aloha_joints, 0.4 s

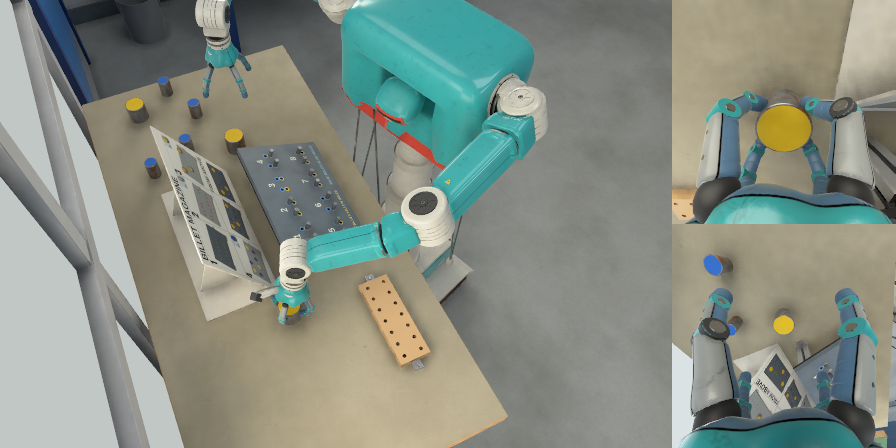R joints 56 104 -57 127 101 -79 -52, 322 -426 216, 0 0 -100, 0 100 0, 126, tips 0 -73 123, 72 0 123, 0 72 123, -72 0 123. L joints 80 21 -91 48 -87 63 -22, 603 122 42, 13 -4 -99, 42 -90 9, 49, tips 0 31 122, 31 0 122, 0 -31 122, -31 0 122. Torso joints 511. Base. Camera 926 605 1303, -38 -38 -84, -71 70 0
[1.402, 0.372, -1.592, 0.834, -1.519, 1.100, -0.383, 0.39, 0.000, 0.031, 0.122, 0.031, 0.000, 0.122, 0.000, -0.031, 0.122, -0.031, 0.000, 0.122, 0.980, 1.822, -1.001, 2.220, 1.766, -1.375, -0.903, 1.00, 0.000, -0.073, 0.123, 0.072, 0.000, 0.123, 0.000, 0.072, 0.123, -0.072, 0.000, 0.123, 0.511, 0.000, 0.000, 0.000]

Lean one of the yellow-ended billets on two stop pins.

[1.434, 0.418, -1.591, 0.920, -1.522, 1.119, -0.337, 0.27, 0.000, 0.004, 0.109, -0.007, 0.000, 0.101, 0.000, 0.005, 0.102, 0.006, 0.000, 0.102, 0.979, 1.829, -1.002, 2.225, 1.767, -1.371, -0.904, 1.00, 0.000, -0.073, 0.123, 0.072, 0.000, 0.123, 0.000, 0.072, 0.123, -0.072, 0.000, 0.123, 0.512, 0.000, 0.000, 0.000]
